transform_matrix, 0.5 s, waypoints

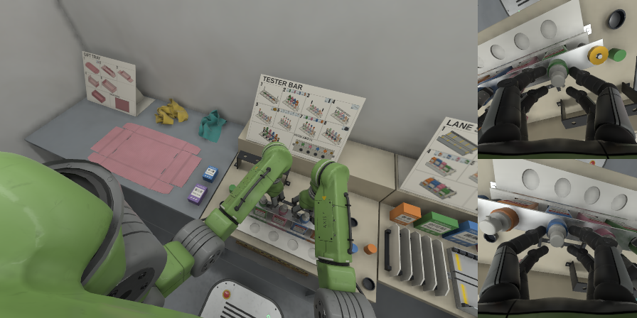R 461 -76 145, 0 0 -100, -23 97 0, 33, tips 19 -24 147, 18 25 147, -18 24 147, -18 -24 146. L 462 72 147, 0 0 -100, 38 93 0, 33, tips 19 25 147, 18 -25 147, -18 -23 146, -18 23 146. Base. Camera 102 30 849, 55 24 -80, 40 -92 0
right matrix: -0.974 -0.228 -0.004 0.461 -0.228 0.974 -0.002 -0.076 0.004 -0.001 -1.000 0.145; gripper: 0.033; thumb: 0.019 -0.024 0.147; index: 0.018 0.025 0.147; middle: -0.018 0.024 0.147; ring: -0.018 -0.024 0.146
left matrix: -0.925 0.379 0.000 0.462 0.379 0.925 0.001 0.072 0.000 0.001 -1.000 0.147; gripper: 0.033; thumb: 0.019 0.025 0.147; index: 0.018 -0.025 0.147; middle: -0.018 -0.023 0.146; ring: -0.018 0.023 0.146
base: 0.000 0.000 0.000

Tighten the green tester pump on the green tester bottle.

right matrix: -0.213 -0.977 -0.001 0.446 -0.977 0.213 -0.003 -0.062 0.003 0.001 -1.000 0.145; gripper: 0.034
left matrix: -0.735 -0.678 -0.003 0.458 -0.678 0.735 -0.002 0.092 0.003 0.001 -1.000 0.147; thumb: 0.019 0.024 0.147; middle: -0.018 -0.024 0.147; ring: -0.018 0.024 0.146
